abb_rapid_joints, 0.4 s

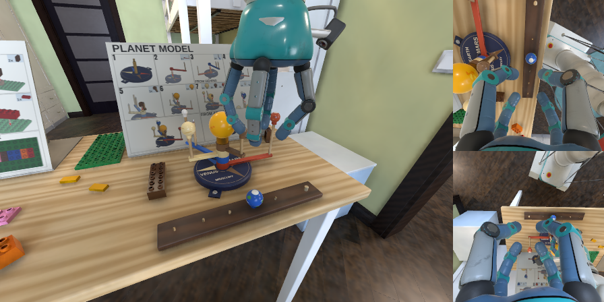R joints 97 66 -52 128 119 -102 23, 312 -195 319, 1 0 -100, 41 91 1, 32, tips 0 -23 123, 23 0 123, 0 23 123, -23 0 123. L joints 101 19 -80 93 -83 82 -18, 373 -46 155, -1 0 -100, -36 -93 0, 40, tips 0 27 123, 27 0 123, 0 -27 123, -27 0 124. Torso joints 367. Base. Head 0 31. Camera 168 0 241, 86 0 -51, 0 -100 0
T_ROB_R: MoveAbsJ [96.7,66.1,-52.3,127.8,119.5,-101.8,22.8], vmax, fine, tool0;
T_ROB_R: g_MoveTo 32.1;
T_ROB_R: Set_thumb [0.0,-22.7,123.2];
T_ROB_R: Set_index [23.0,0.0,123.5];
T_ROB_R: Set_middle [0.0,22.8,122.8];
T_ROB_R: Set_ring [-23.2,0.0,123.0];
T_ROB_L: MoveAbsJ [100.7,19.3,-80.2,93.4,-82.5,82.5,-17.8], vmax, fine, tool0;
T_ROB_L: g_MoveTo 40.3;
T_ROB_L: Set_thumb [0.0,26.8,123.3];
T_ROB_L: Set_index [26.9,0.0,123.5];
T_ROB_L: Set_middle [0.0,-26.9,123.4];
T_ROB_L: Set_ring [-27.0,0.0,123.8];
Set_torso [367.3];
Set_base [0.0,0.0,0.0];
Set_head [-0.1,30.9];

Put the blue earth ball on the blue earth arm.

T_ROB_R: g_MoveTo 32.2;
T_ROB_R: Set_thumb [0.0,-22.6,123.2];
T_ROB_R: Set_index [23.1,0.0,123.4];
T_ROB_R: Set_middle [0.0,22.9,122.8];
T_ROB_R: Set_ring [-23.3,0.0,123.0];
T_ROB_L: MoveAbsJ [96.7,16.9,-83.9,92.9,-87.1,79.1,-21.8], vmax, fine, tool0;
T_ROB_L: g_MoveTo 40.5;
T_ROB_L: Set_thumb [0.0,26.9,123.3];
T_ROB_L: Set_index [27.0,0.0,123.4];
T_ROB_L: Set_middle [0.0,-27.3,123.4];
T_ROB_L: Set_ring [-27.1,0.0,123.7];
